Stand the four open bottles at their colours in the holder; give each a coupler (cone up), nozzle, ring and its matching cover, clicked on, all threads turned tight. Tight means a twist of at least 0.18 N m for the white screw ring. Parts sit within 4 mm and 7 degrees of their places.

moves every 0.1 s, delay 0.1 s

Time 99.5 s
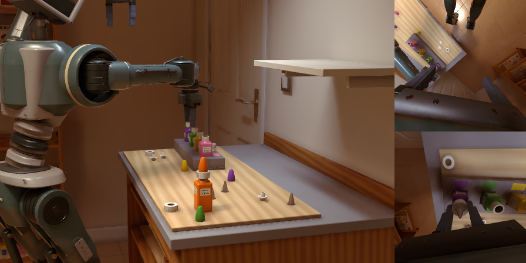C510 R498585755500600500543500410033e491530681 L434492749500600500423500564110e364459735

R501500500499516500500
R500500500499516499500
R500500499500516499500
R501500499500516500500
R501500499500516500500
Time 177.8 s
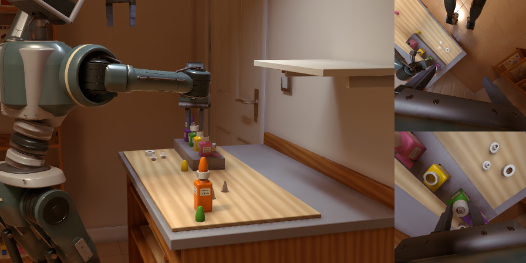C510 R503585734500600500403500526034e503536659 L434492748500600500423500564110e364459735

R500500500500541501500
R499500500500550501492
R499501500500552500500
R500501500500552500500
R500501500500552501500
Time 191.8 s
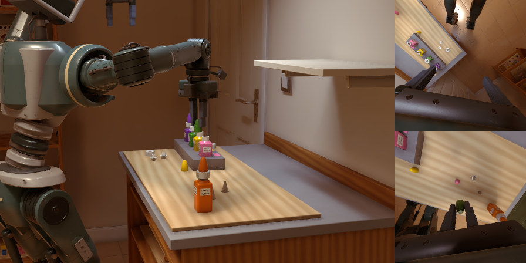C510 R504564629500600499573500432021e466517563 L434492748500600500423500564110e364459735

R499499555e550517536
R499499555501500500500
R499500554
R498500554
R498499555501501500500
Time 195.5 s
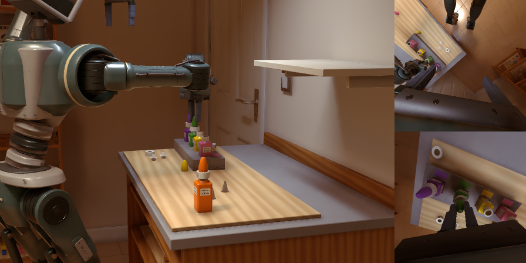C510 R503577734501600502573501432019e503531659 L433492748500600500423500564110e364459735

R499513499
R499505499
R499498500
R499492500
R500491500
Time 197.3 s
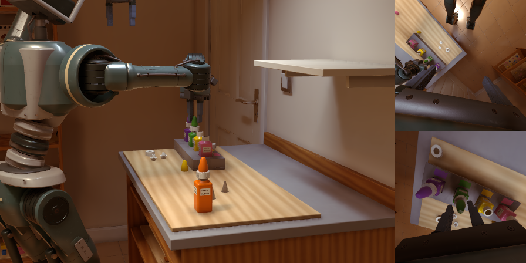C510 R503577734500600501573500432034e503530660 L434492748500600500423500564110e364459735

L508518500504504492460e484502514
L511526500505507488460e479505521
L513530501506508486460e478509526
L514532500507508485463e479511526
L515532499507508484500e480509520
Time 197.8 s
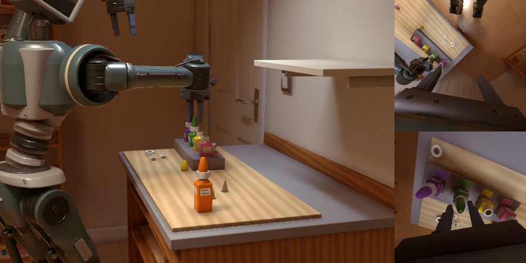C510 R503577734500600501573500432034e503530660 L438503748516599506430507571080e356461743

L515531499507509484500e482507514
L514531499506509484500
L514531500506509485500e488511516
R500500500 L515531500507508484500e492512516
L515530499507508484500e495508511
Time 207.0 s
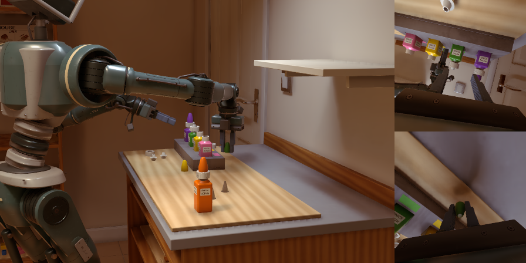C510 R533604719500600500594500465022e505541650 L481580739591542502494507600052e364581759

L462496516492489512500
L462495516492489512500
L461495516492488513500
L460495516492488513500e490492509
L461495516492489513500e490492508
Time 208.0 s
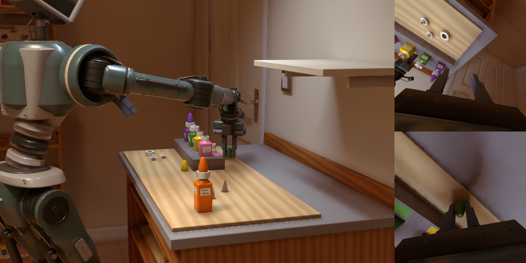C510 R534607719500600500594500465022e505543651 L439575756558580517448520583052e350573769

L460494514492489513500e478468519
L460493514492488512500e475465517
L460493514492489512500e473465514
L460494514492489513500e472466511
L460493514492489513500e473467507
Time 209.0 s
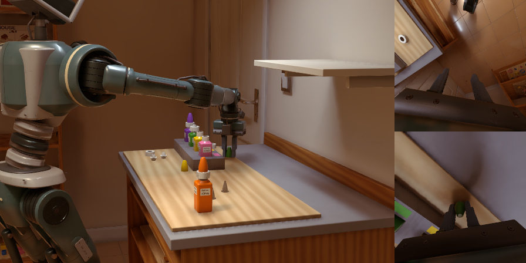C510 R534607719500600500594500465022e505543651 L399568770513599507415508551052e322540780

L478496507496494507500e488486497
R500501499 L489499503498497504500e492491498
L497498501e498495499
L500500500e500499500
hold
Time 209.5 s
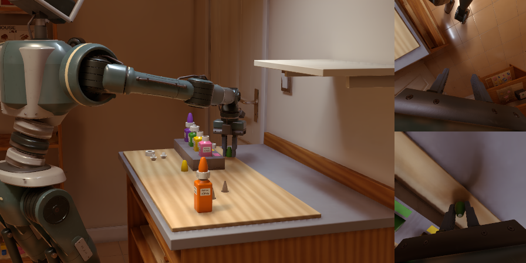C510 R534606719500600501594500465022e505542651 L387565774500600500408500540052e316533778

hold
hold
hold
R500501500
R500503500
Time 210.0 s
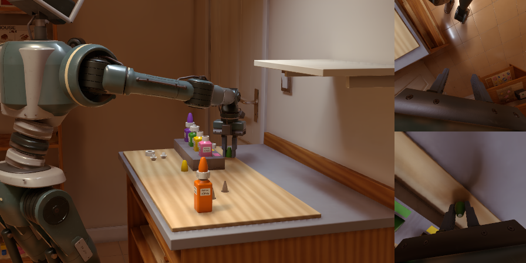C510 R534607719500600500594500465022e505542650 L387566774500600500408500540052e316533778

R500504500
R500505500
hold
R500502500
hold
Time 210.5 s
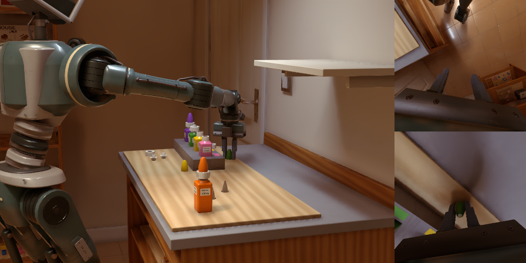C510 R534609719500600500594500465022e504543651 L387566774500600500409500540052e316533778

hold
hold
R500500500500500500515
hold
hold
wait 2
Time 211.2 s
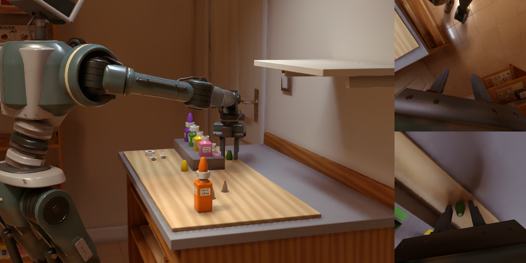C510 R534609719500600500594500465037e504543651 L387566774500600500409500540052e316533778

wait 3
R500487502500503500500
R500474505500508500511
R500466511500518500500
R498468516500527501500
R494475517500531501500
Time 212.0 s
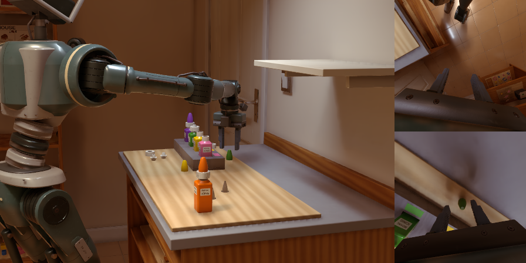C510 R534598722500600501586500448048e505540652 L387566774500600500409500540052e316533778

R490482515500532500500
R487485512500532500500
R485486511500532500500
R483487509500532500500
R482488507500533500500
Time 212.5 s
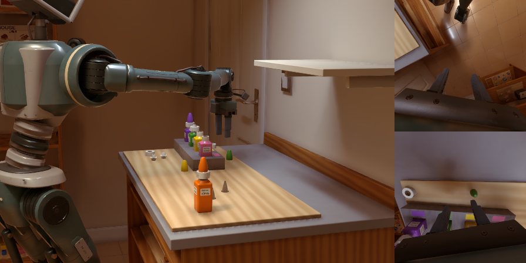C510 R528589729500600501543500410048e503536658 L387566774500600500409500540052e316533778

R482488505500532501500
R482487505500533501500
R482487505500533500500
R482487504500532500500
R481488503500532501500
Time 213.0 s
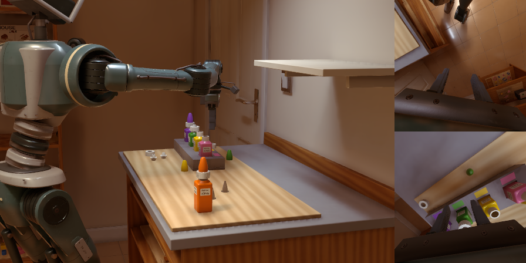C510 R519583732501600500490500401048e503534659 L387566774500600500409500540052e316533778

R481489502500533501500
R481491502500532501500
R481491502500532501500
R481493502500532501500
R483496502500531500500
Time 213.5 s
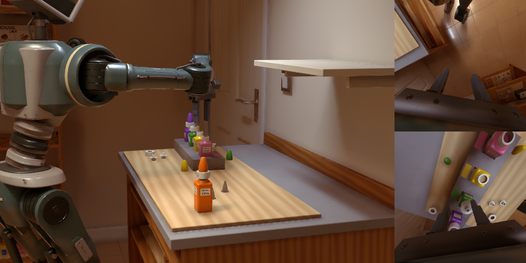C510 R508577733500600500432500427048e503533659 L387566774500600500409500540052e316533778

R486502501500525500500e500498501
R490507500499516500500
R496505500500508501500
R498502500500503501500
hold
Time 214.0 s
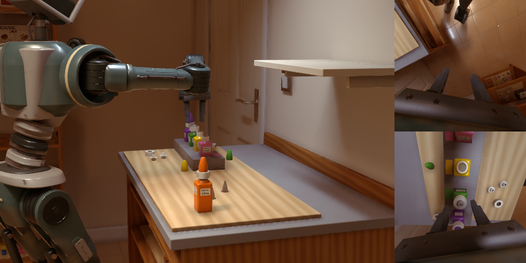C510 R503578734500600500412500453048e503533660 L387566774500600500409500540052e316534778

hold
hold
R500504500500503500500
R500507500500507500500
R500510500500510500500
R501511500500511500500
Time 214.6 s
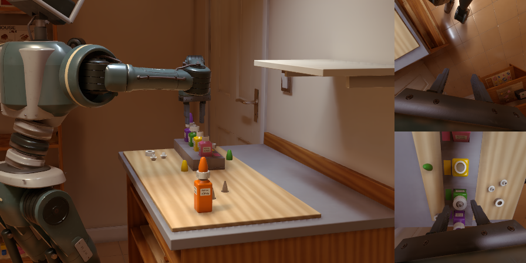C510 R503579734500600500410500457048e503534660 L387566774500600500409500540052e316534778

R500512500500507500500
R500512500500503500500
R500508500500501500500
hold
hold
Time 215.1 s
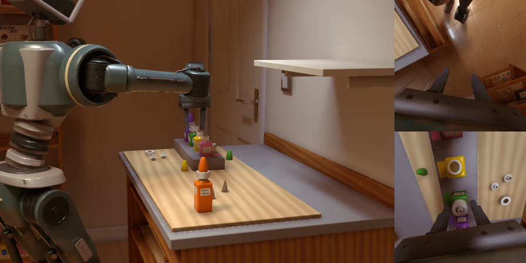C510 R503585734500600500405500467048e503536659 L387566774500600500409500540052e316534778

R500500500500500500460
R500500500500500500460
R500500500500500500460
R500500500500500500464
hold
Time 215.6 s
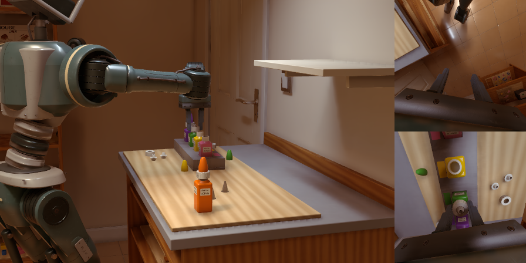C510 R503585734500600500405500468033e503536659 L387566774500600500409500540052e316534778

hold
R500500500500499500500
R500499500500493500500
R500499500500487500500
R499499499500484500500
R499500499500483500500
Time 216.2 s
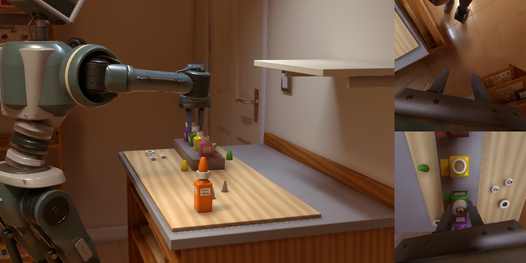C510 R503585734500600500410500457033e503536659 L387566774500600500409500540052e316534778

R499499499500483500500
R499500499500480500500
R499500500500468500500
R499500500499456500500
R499500500499449500500
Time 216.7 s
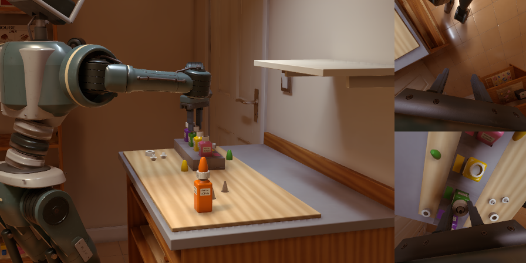C510 R503585734501600500438501422033e503536659 L387566774500600500409500540052e316534778

R499500499500447500500
R499500499500447500500
R499500499500447500500
R499500500500447500500
R500500500500447500500
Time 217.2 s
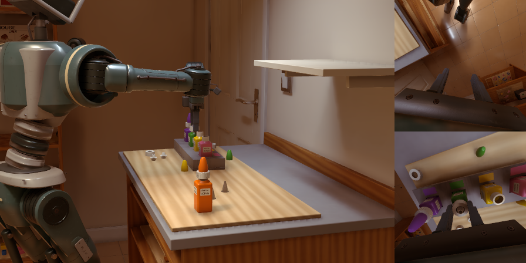C510 R503585734501600500529500404033e503535659 L387566774500600500409500540052e316534778

R500500500500447500500
R499500499500447500500
R499500499500447500500
R499500499500447500500
R499500500500447500500
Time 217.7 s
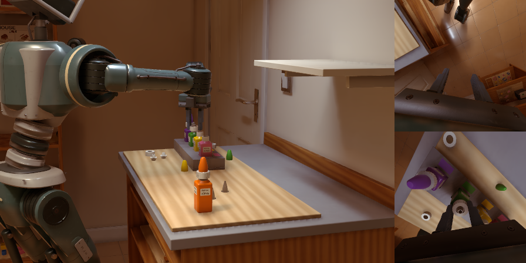C510 R503585734501600501595500469033e503534659 L387566774500600500409500540052e316534778

R499500499499447500500
R499500499499447501500
R500500500499448501500
R500500500500448500500
R499500499500448500500
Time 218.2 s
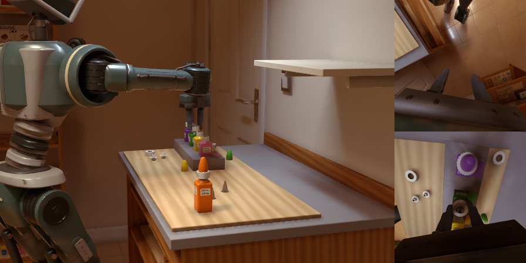C510 R503585734500600500579500561033e503534659 L387566774500600500409500540052e316534778

R499500499500447500500
R500500499499446500500
R500500500499447500500
R500500499499447500500
R500500499500447500500
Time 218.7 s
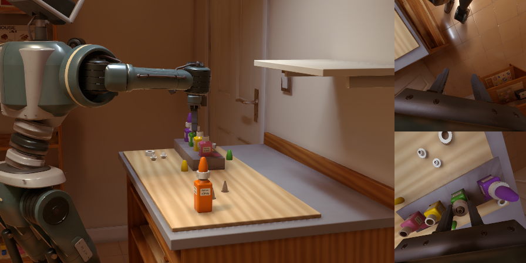C510 R503585734500600500495500600033e503533659 L387566774500600500409500540052e316534778

R500500499500447500500
R500500500499448500500
R500499500499448500500
R500499500499447500500
R500499499500450499500
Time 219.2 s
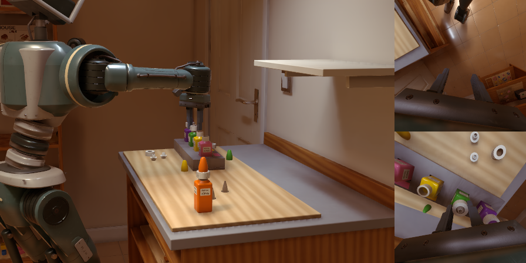C510 R503584734500600500415500553033e503533659 L387566774500600500409500540052e316534778

R500500499500468499500
R500500499500488500500
R500500500
hold
hold
hold
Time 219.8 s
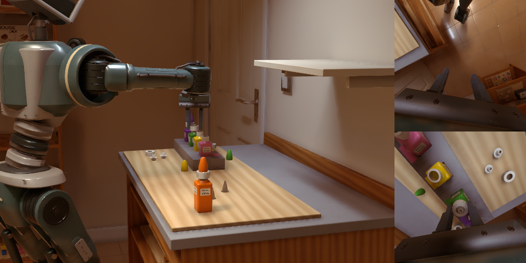C510 R503584734500600500402500517033e503533659 L387566774500600500409500540052e316534778

R500500500499523500511
R500500500499546500500
R500500500500556500500
R500500500500556501500e500499500
R500500500500556501500
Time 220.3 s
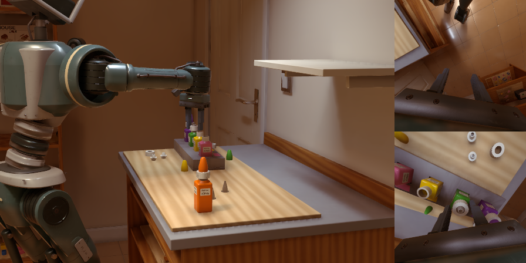C510 R503584734500600500430501572044e503533659 L387566774500600500409500540052e316534778

R500500500500557500500
R499500500500557500500
R500499500500556501500
R500500500500556501500
R500500500500556500500
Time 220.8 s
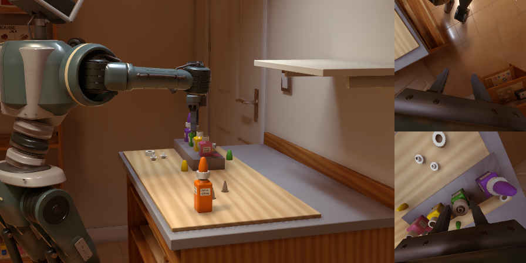C510 R503584734499600500526500596044e503533659 L387566774500600500409500540052e316533778

R500500500500556500500
R500500500500556500500
R500500500500556501500e500499501
R500500500500556501500
R500500500500557500500
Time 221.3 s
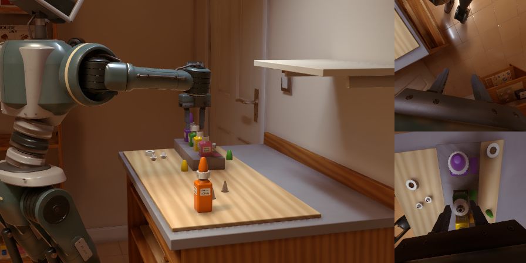C510 R503584734499600500596500527044e503534659 L387566774500600500409500540052e316533778

R500500500500557500500
R500500500500557501500
R500500500500556501500
R500500500499557500500
R500500500499556500500e500498502
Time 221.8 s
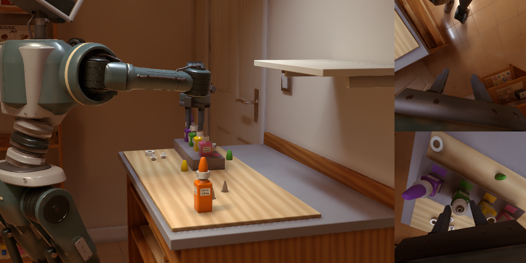C510 R503584734500600501573501431044e503535659 L387566774500600500409500540052e316533778

R500500500500556500500
R501500500500556500500
R500499500500557501500
R500500500500557501500
R500500500500557500500
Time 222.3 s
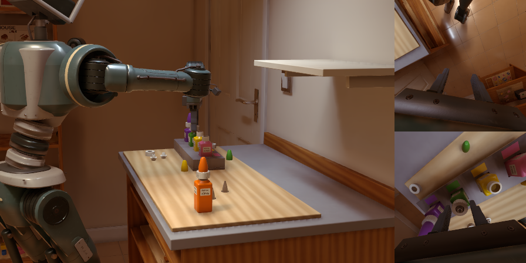C510 R503584734500600500478500402044e503535659 L387566774500600500409500540052e316533778

R500501500500556500500
R500500500500556501500
R500500500500553501484
R500500500500531500500
R500500500500506500500
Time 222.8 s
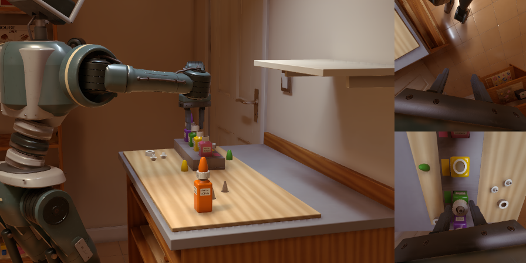C510 R503584734500600500407500463036e503536659 L387566774500600500409500540052e316533778

R500500500500477500500
R500500500500455500500
R500500500500445499493
R500500500500444499504
R500500500500444499500
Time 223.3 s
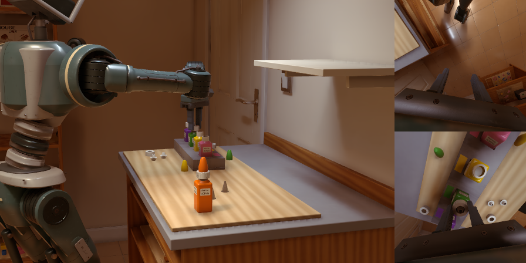C510 R503584734500600500445500416033e503536659 L387566774500600500409500540052e316533778

R500500500500444500500
R500500500500445500500
R499500500500444499500
R499500499500444499500
R500500499500444500500
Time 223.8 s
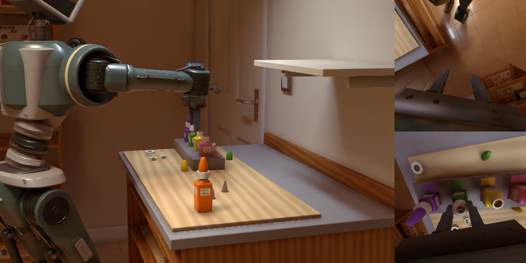C510 R503584734501600500543500410033e503535659 L387566774500600500409500540052e316533778

R500500499500444500500
R500500500500444500500
R500500500500444500500
R500500500500445500500
R500500499500444500500
